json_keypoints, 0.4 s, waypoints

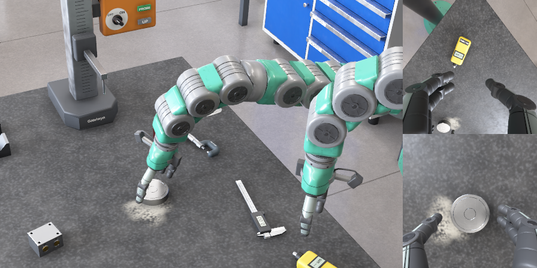R 848 -18 39, 21 -12 -97, -50 -87 0, 101, tips 0 -60 145, 12 59 147, -12 58 147. L 519 255 201, 0 1 -100, 36 93 1, 56, tips 0 37 146, 12 -36 147, -12 -36 147. Camera 776 1209 1115, -3 -80 -60, -100 1 4
{"right": {"points": [823.3, -3.5, 155.3, 878.7, 34.7, 38.9, 818.0, -70.2, 38.7], "thumb": [0.0, -59.7, 145.4], "index": [11.5, 58.5, 146.7], "middle": [-11.5, 58.4, 146.6]}, "left": {"points": [519.1, 254.5, 320.8, 532.7, 290.8, 201.0, 505.2, 219.7, 200.6], "thumb": [0.0, 37.4, 145.7], "index": [11.5, -36.2, 146.6], "middle": [-11.5, -36.0, 146.9]}}

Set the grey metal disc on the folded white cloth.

{"right": {"points": [823.9, -4.0, 136.2, 879.4, 34.4, 19.9, 818.6, -70.9, 19.7], "thumb": [0.0, -59.9, 145.4], "index": [11.5, 58.9, 146.7], "middle": [-11.5, 58.8, 146.5]}, "left": {"points": [519.2, 254.5, 320.8, 532.8, 290.8, 201.0, 505.2, 219.7, 200.6], "index": [11.5, -37.0, 146.5], "middle": [-11.5, -36.2, 146.9]}}
